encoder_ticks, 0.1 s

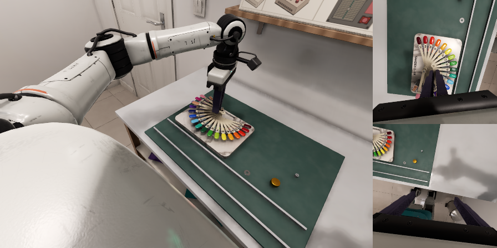R joints 117 42 -79 116 -58 106 -99, 326 -152 301, 0 0 -100, 0 -100 0, 128. L joints 83 45 -77 81 -96 97 -42, 537 289 105, 0 -1 -100, -97 -23 1, 8. Torso joints 389. Base. Camera 128 55 499, 50 48 -72, 69 -73 0
3379,2521,1152,3373,1390,3250,927,128,2990,2556,1173,2965,957,3151,1575,8,389,0,0,2048

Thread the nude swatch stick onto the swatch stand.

3379,2521,1152,3372,1390,3250,927,128,3006,2515,1162,2847,945,3143,1230,0,389,0,0,2048
